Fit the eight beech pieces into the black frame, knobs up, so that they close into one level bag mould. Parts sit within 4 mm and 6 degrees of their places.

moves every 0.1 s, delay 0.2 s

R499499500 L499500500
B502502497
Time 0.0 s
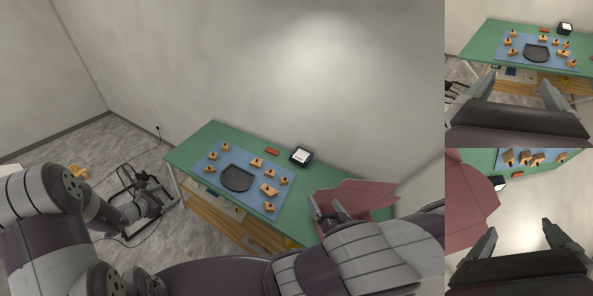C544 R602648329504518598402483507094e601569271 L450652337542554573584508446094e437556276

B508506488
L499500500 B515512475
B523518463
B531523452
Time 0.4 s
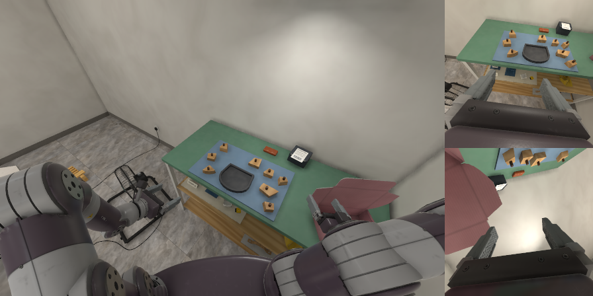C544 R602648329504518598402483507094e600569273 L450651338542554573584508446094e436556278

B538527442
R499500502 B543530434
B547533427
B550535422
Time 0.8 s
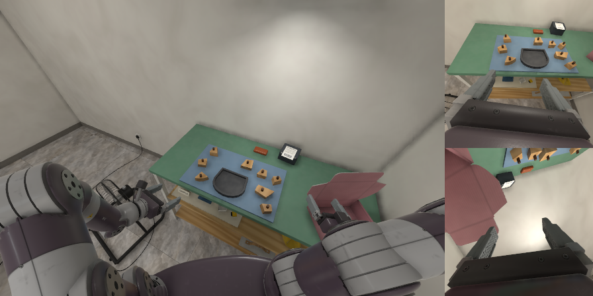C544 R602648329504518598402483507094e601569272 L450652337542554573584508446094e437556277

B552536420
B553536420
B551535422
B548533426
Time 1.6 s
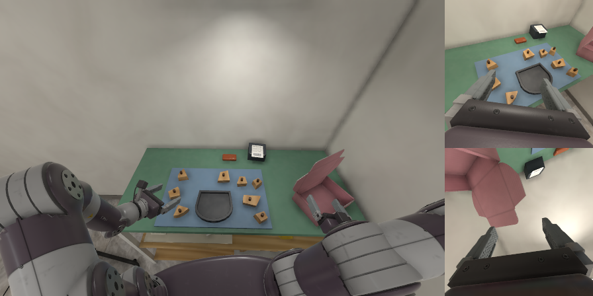C544 R602648328504518598402483507094e603569271 L450652337542554573584508446094e439556273

B518514471
B510508484
hold
hold
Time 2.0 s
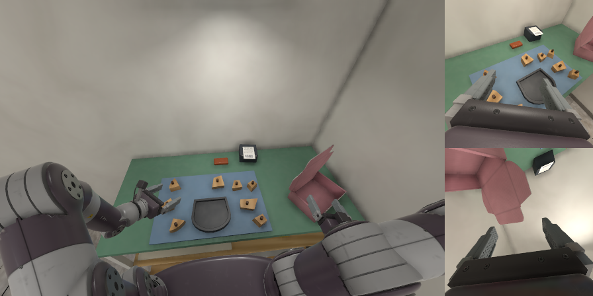C544 R603648328504519598402484507094e602569270 L451652337542554573584508446094e439556274

hold
hold
hold
hold
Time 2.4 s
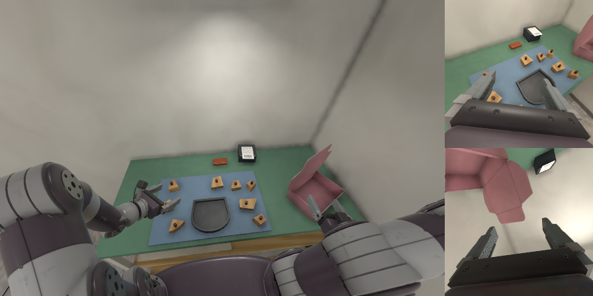C544 R602648329504518598402483507094e601569272 L450652337542554573584508446094e437556277

hold
hold
R491501505496497506460 L504501496498505505460
R479503512489494513460 L508503491496510512460
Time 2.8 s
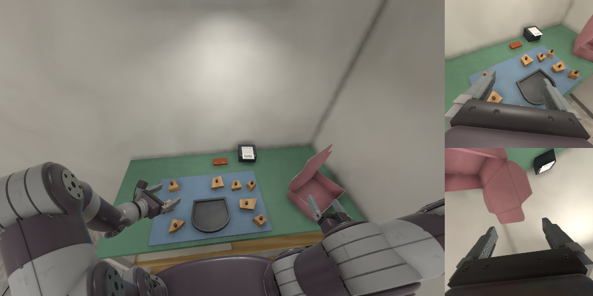C544 R602648329504518598402483507094e601569271 L450652337542554573584508446094e438556276

R462506519479491522467 L512508484493519522460
R447510522469489528500 L513513478491527529476
R439516516461492529500 L509519475490533534500
R437522507455498526500 L504524475490535535500
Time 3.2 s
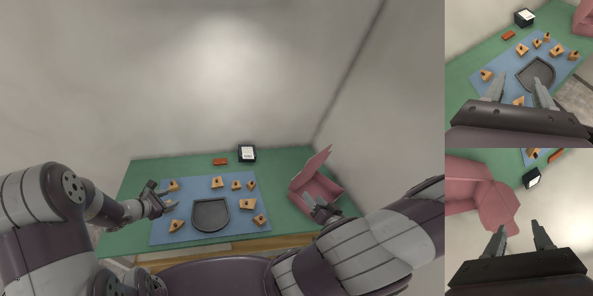C544 R591650334489538592408462504041e595562277 L454654332541568560568521430041e441553274

R442529497451506518500e447479525 L498529478491536535500e510494519
R449535490450513508500e449489528 L493533481492536534500e510502526
R460543488454521495500 L490538486493537533500e513516526
R469548487462526484500 L489540490494536531500
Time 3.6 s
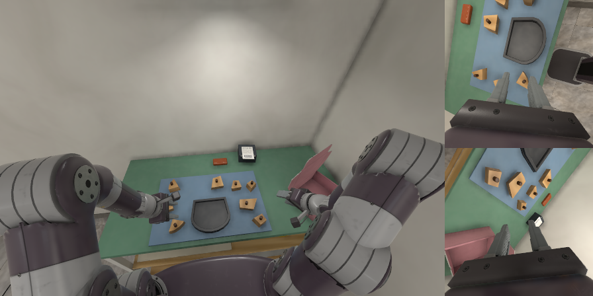C544 R567661336470580553424447538041e574550290 L456665323523592532511530405040e448549276

R479541489476524482500 L491534496496529524500
R487530493490518485500 L493526499498520516500
R491525494496514487500 L495521499499516513500
R492524494498513487500 L496519498499515512500
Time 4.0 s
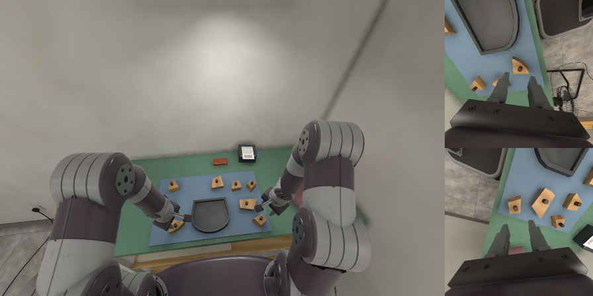C544 R555681332502599515441489580041e552558303 L452682319495598519454515412040e455560286

R492524495498513487500 L496520501499515512500
R493524499501512487500 L497522504499514511500
R494520500503510490500 L498519504499512509500
R497510500503505495500 L499510502499507505500e504511503
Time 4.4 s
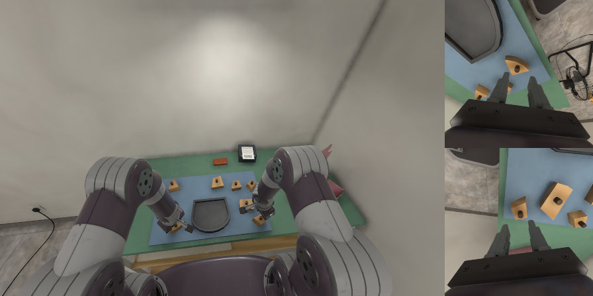C544 R552691332523597511457500590041e542571301 L450691321482596520435504424040e459568293

Re497503502
R500499498 L500499498
R500499499500500500500
hold
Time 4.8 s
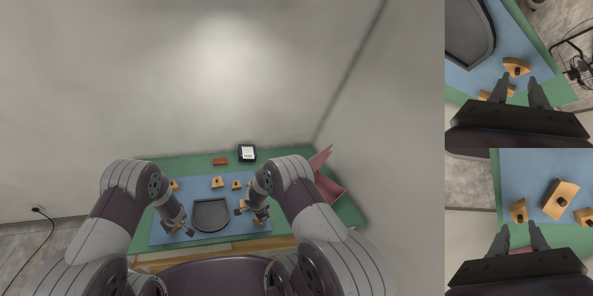C544 R551694332528595512461500592041e540575301 L450694322479596520430500429040e460571294

hold
hold
hold
R500498498 L500498498
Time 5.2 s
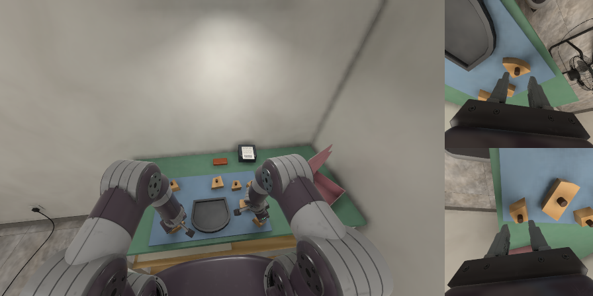C544 R551694332528595512461500592041e540575301 L450694321479596520430500429040e460571294

hold
hold
hold
L499509501
L497519504
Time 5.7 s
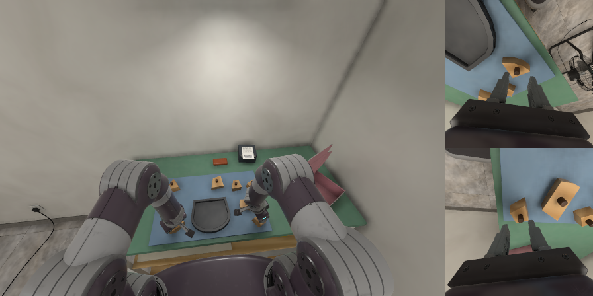C544 R551694332528595512461500592041e540574301 L450694321479596520430500429040e460571294

L496523505
L496522505501501500500
L497517503
L498509501501500500460
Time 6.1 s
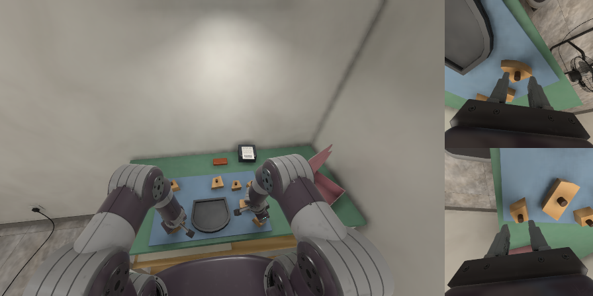C544 R551694332528595512461500592041e540574301 L448701323479596520430500429040e460577296

L499503500
hold
hold
L500498499
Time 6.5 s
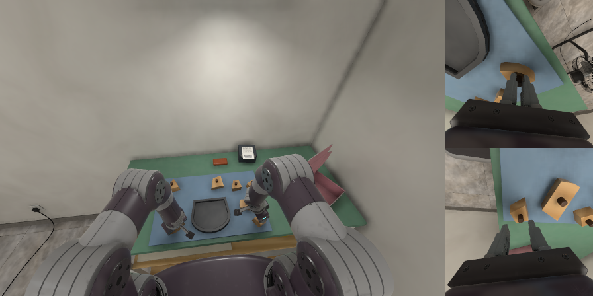C544 R551694332528595512461500592041e540574301 L448705324479595521430500429014e459583297

L500491499
L501481500500501500500
L504468500500504500500
L509460501500509500500
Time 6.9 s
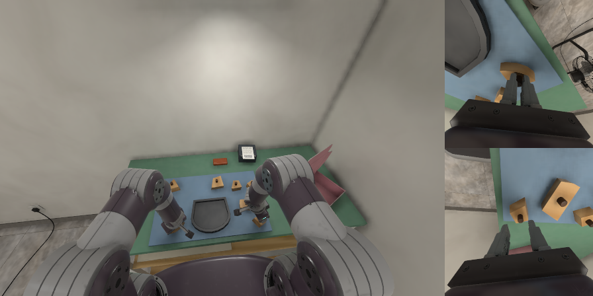C544 R551694332528595512461500592041e540574301 L448702324479596521429500429014e459579296

L519465502500521500500
L529476504499531500500
L536488506499538500500
L539496506500542500500
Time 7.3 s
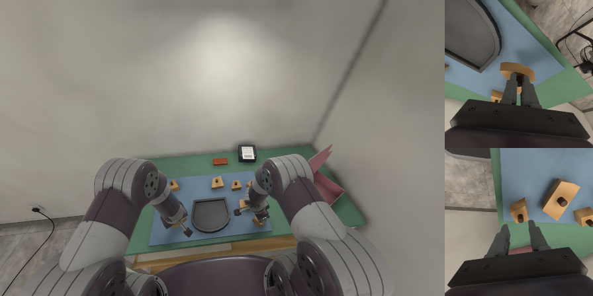C544 R551694332528595512461500592041e540574301 L453689325484595525416501446014e460568292

L540501505500543499500
L539503504500542499500
L533511503500536499500
L526519503500529500500
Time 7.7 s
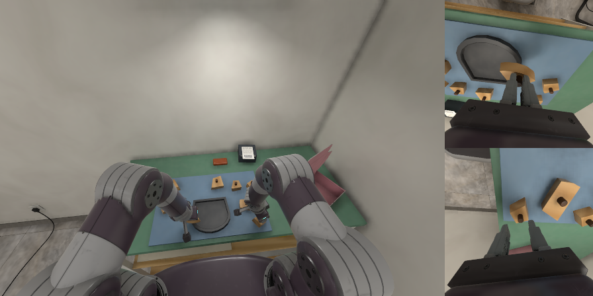C544 R551694332528595512461500592041e539574301 L469688328500596529400500501014e463567288

L516520501500518500500
L508515500500508499500
L502508499501503499500
hold
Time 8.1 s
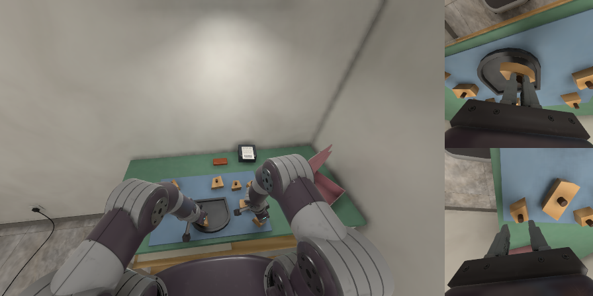C544 R551694332528595512461500592041e539574301 L478695329510596527407500536014e465576285

L500500499500500500500
hold
hold
hold
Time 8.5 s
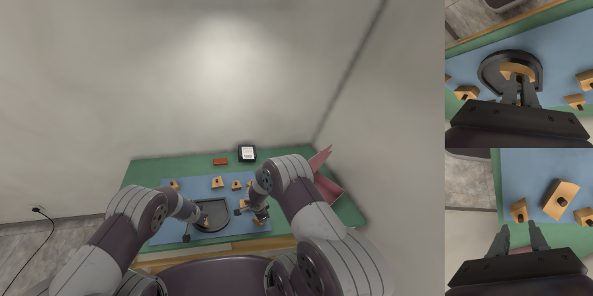C544 R551694332528595512461500592041e540574301 L479697329511596527407500537014e464580283

hold
L498502499500499500500
L497506499500498500500
L497509499
L499510499
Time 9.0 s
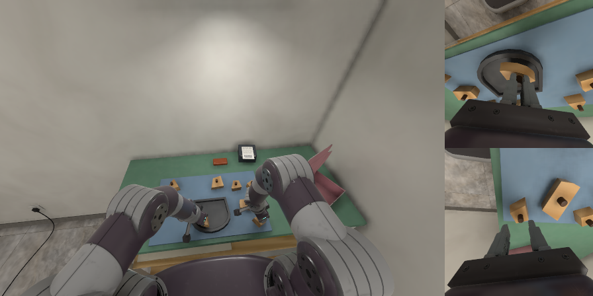C544 R551694332528595512461500592041e540574301 L479697329511596527407500536014e464580284

L500508500
L500506500
L500505499
L500503499
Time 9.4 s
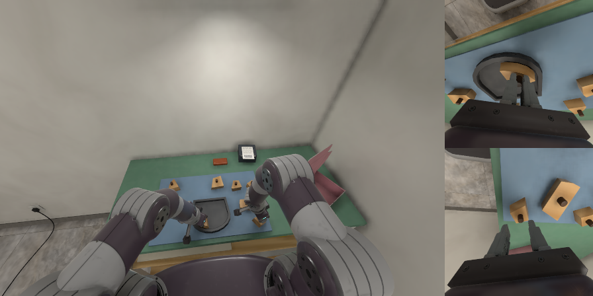C544 R551694332528595512461500592041e540574301 L478701329510596527406500535014e464584284

L499501499
hold
hold
hold
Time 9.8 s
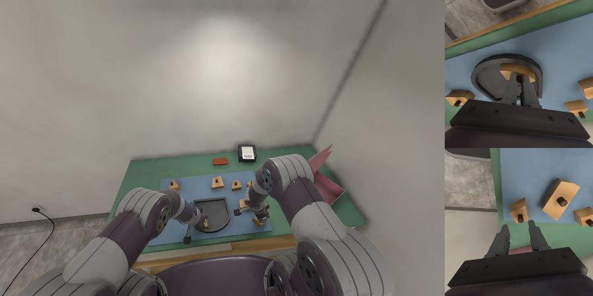C544 R551694332528595512461500592041e540574301 L478703329510596527406500535014e464585285

L500499499501500500526
hold
hold
hold
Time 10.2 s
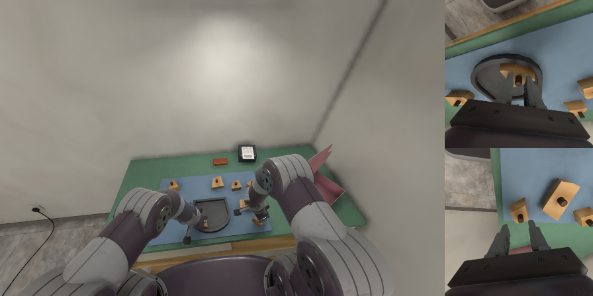C544 R551694332528595512461500592041e540574301 L478703329510596527406499535038e464585285

L500496499e500497501
L500489499
R500504500 L500482499
R502514502 L499477500
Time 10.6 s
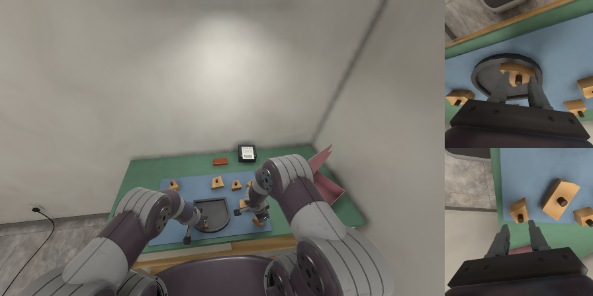C544 R551694332528595512461500592041e539575301 L478702329510596528406500535040e464584285

R504521503 L498479501499499500500
R505523503 L496488502499498500500
R505519502 L493496503500496500500
R503513501 L491499504500495500500
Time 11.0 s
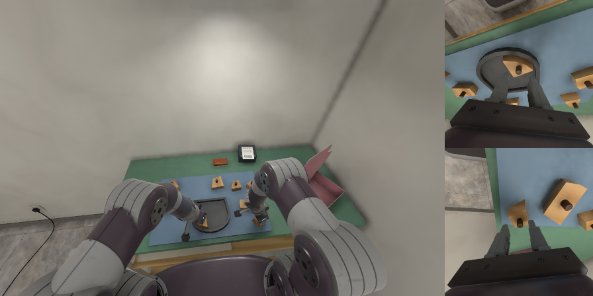C544 R552702333528595512461500592041e540582304 L477694330510596527406500534040e464576286

R502506500501499500460 L489499506500494500500
R501502499 L486499507500493500500
L484499509501491500500
L482500509501489500500
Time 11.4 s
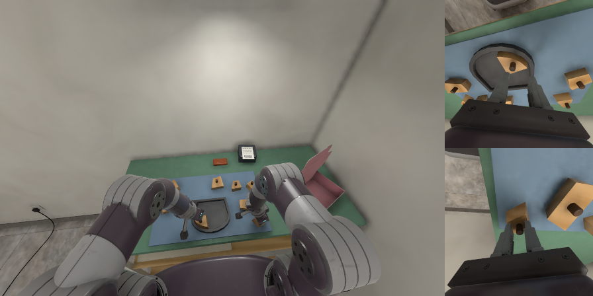C544 R554706334528595512460500592014e540586304 L473694332508596528404500527040e463576287

L481499510501486500500
L480499510500484500500
R500495499 L480499510500482500500
R500488499 L480499510500480500500
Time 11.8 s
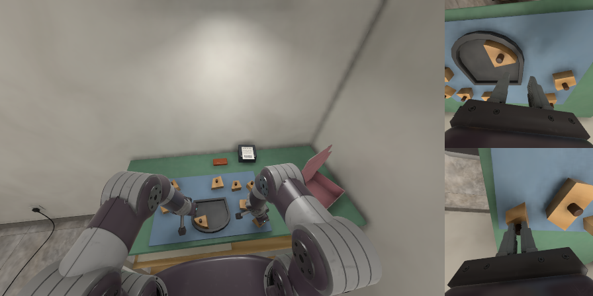C544 R554706334528595513460500592014e541586304 L464694337503596529400501507040e460576292

R498476500e500492497 L480499510501478501500e497500512
R494464501 L480500510501475501500
R486461503499499500500 L480500509501472500500
R474468506499496500500 L479500509501470500500
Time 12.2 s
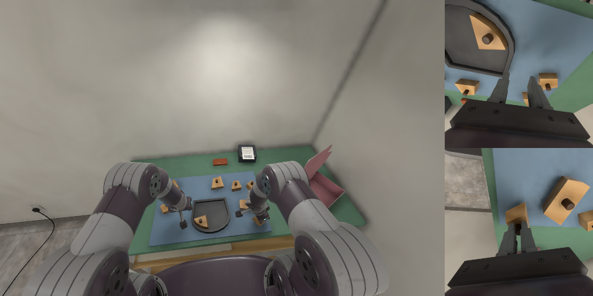C544 R553699334528595513460499592014e541582302 L457694341494595529402501479040e458575296

R460480510499492500500 L479500509500467501500
R446491513500486500500 L479500509500465501500
R438498516500480501500 L479500509500463500500
R434500516500475501500 L479500508501460500500
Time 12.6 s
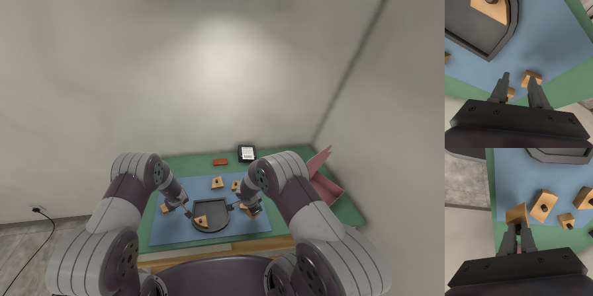C544 R540688337528595515453500588014e536572300 L448695345482595524421501438040e458575304

R432500516500469501500 L481500507501460501500e497507515
R432500516500464501500 L483499506500461501500
R432500517500462501500 L485499505500465501500
R431500517500460502500 L487500505500469501500
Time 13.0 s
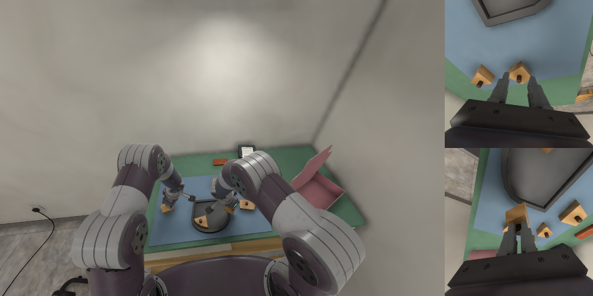C544 R513688344520595524423501564014e523574301 L440695348472595511467501406040e457577312

R435500515499459501500 L490500504500475500500
R442500513500459501500 L492500503501479500500
R454500509500459501500 L495499501501485501500
R468499505500459502500 L497499500500490501500
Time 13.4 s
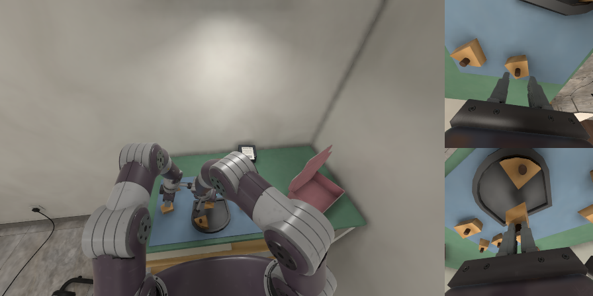C544 R486688351505595530401501512014e511577303 L435695350470595498509500400040e454580317

R482499502500464502500 L499499500500495500500
R492499501500471501500
R498499500500477500500
R499499498500479500500
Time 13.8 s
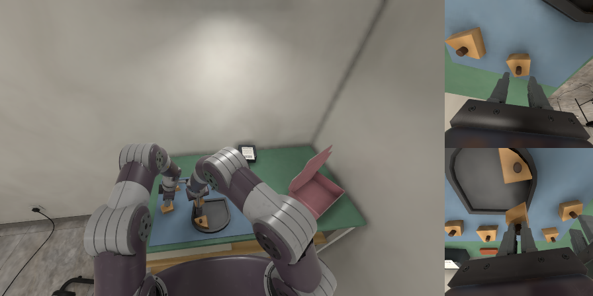C544 R474688353488595528409500459014e507577307 L433696351470595494522501403040e453581318

R499500498500479501500
R499500498500479501500
R499499498500478501500
R499498497500477500500
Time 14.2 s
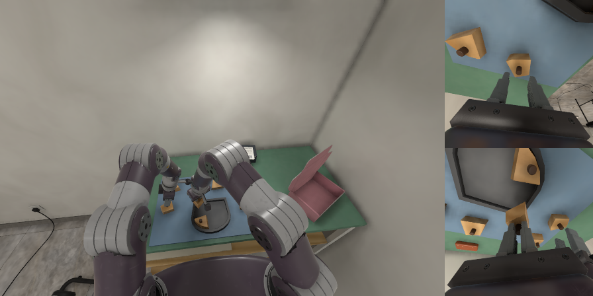C544 R474688353480595523425500434014e508575311 L433696351470595494522501402040e453581318

R498498497500473500500
R499499496500469501500
R499499497500470501500
R500499497501474501500
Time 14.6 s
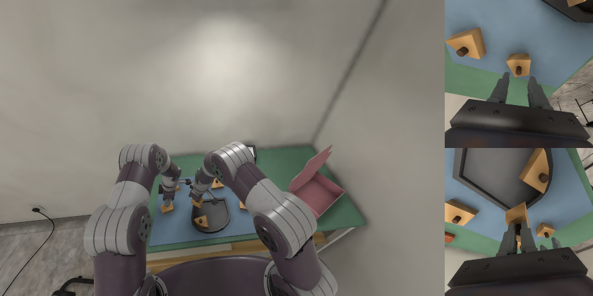C544 R473688352473595514453500412014e511577311 L433696351470595494522501402040e453581318

R501500498501480500500
R501503498500486500500
R500511498500492500500
R500519498500496500500
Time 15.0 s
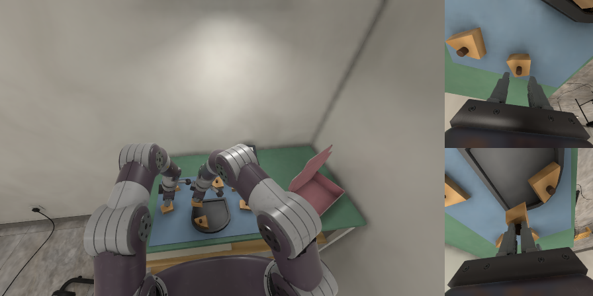C544 R473688352470595505486500401014e514580312 L433696351470595494522501402040e453581318

R501520499
R501515500
R501508499
hold
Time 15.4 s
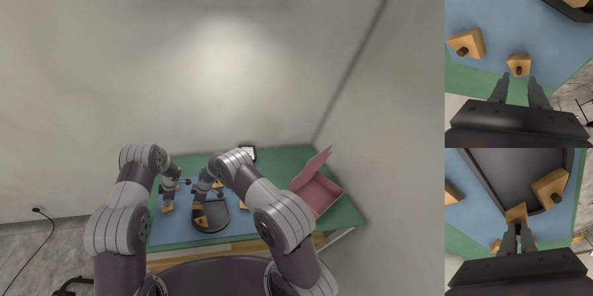C544 R473696351470595503491500400014e513586315 L433696351470595494522501402040e453581318

hold
hold
hold
hold
R501492499
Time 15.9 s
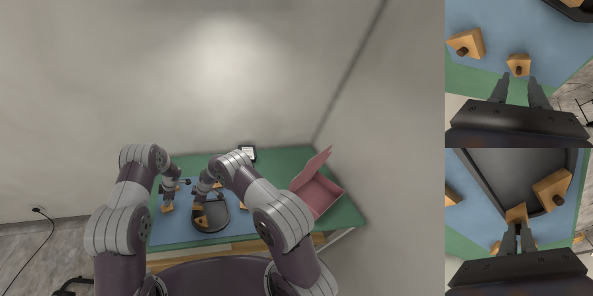C544 R473697351470595503491500400014e513587315 L433696351470595494522501402040e453581318

R501485499
R501479499
R501477500
R503483501
R504492501501499500500
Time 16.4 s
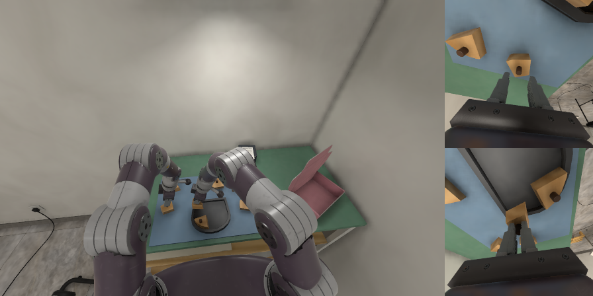C544 R473692351470595503491500400014e513583314 L433696351470595494522501402040e453581318

R505498502
R505502502
R504508501
R503512500501500501500
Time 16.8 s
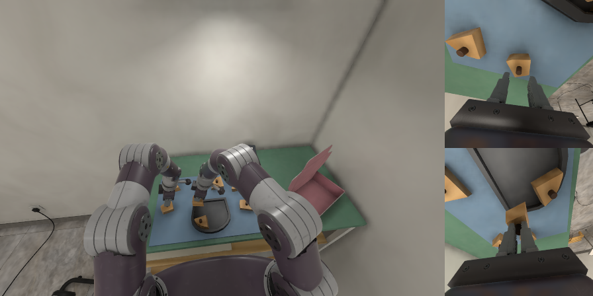C544 R474688352470595504492501400014e515580313 L433696351470595494522501402040e453581318

R502511499
R501507499
R501503499
hold
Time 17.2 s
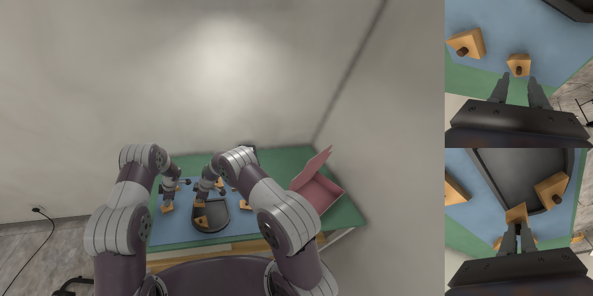C544 R475692353469595504492502400014e515583314 L433696351470595494522501402040e453581318

hold
R501511499
R501521499
R501521499
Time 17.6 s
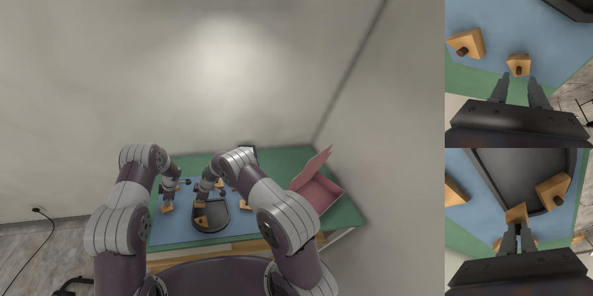C544 R475694353469595504492502400014e515584314 L433696351470595494522501402040e453581318

R500514500
R500509500
R500506500
R500505499
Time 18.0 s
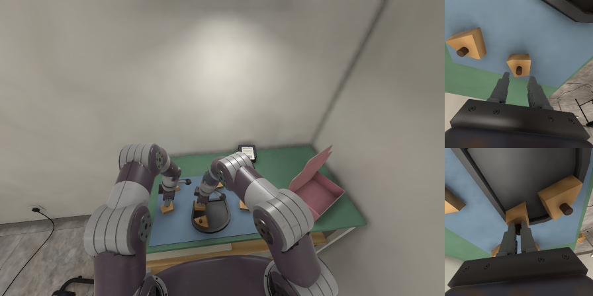C544 R475702353469595504492502400014e514591316 L433696351470595494522501402040e453581318

R500504499
hold
hold
R501500499500500499526 L499508499
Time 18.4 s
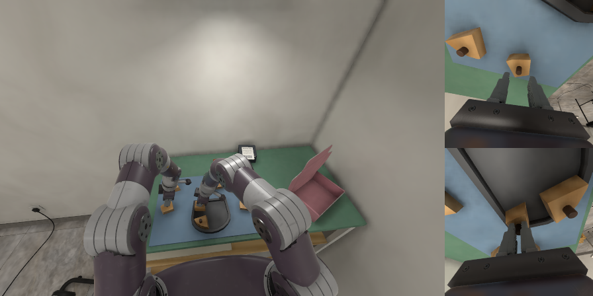C544 R475704353469595504492502400014e513593317 L433696351470595494522501402040e453581318

L496516499
L494521499
R500498499 L495520498
R500492499 L496515498
R501484499 L498508498500500500460
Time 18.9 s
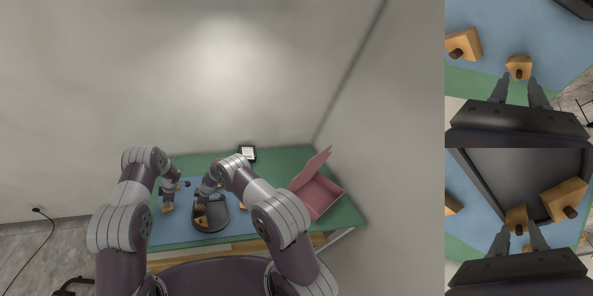C544 R475704353470595504492502400040e513593317 L432701351470595494522501403040e451586320

R505478500500501501500 L499503499
R510477503500503501500
R522483508500508500500
R534492514500513500500
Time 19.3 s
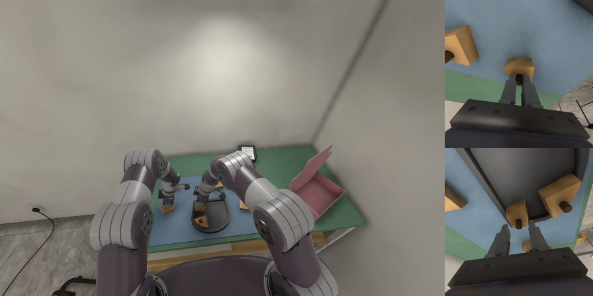C544 R475699353469595504491502400040e514588316 L430706351470595494522501403014e450590321

R547497518500518500500
R557499522500522500500 L501498499
R563499524500524500500 L501492499
R565500524500525500500 L501482499
